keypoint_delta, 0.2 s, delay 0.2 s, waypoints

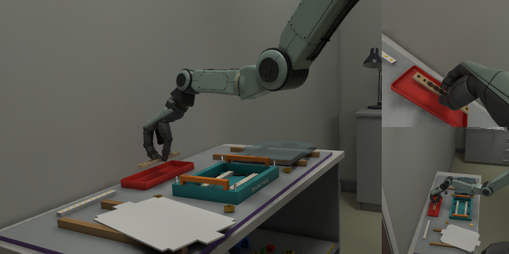R -116 284 1332, 1 100 -2, -84 2 55, 13, tips 19 40 149, 30 72 150, 8 73 150, -14 51 67. Base. Camera 370, -1 15 99, 100 6 0

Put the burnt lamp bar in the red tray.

R499519501488500509509499495t501516495i500493498m500494498r500500500 B500500501
